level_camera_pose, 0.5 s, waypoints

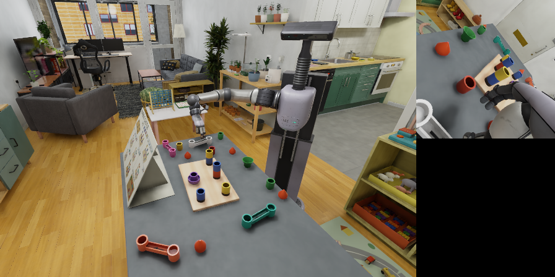R -44 542 1002, 0 100 -1, 33 -1 -95, 48, tips 13 9 104, 20 70 105, 5 70 105, -8 34 55. Base. Camera 636, 0 49 87, 100 0 0
R489635501500600499533499405048t500500500i500500500m500500500r500500500 B500500500

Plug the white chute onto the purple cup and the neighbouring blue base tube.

R487643508500600499534499406049i500499501
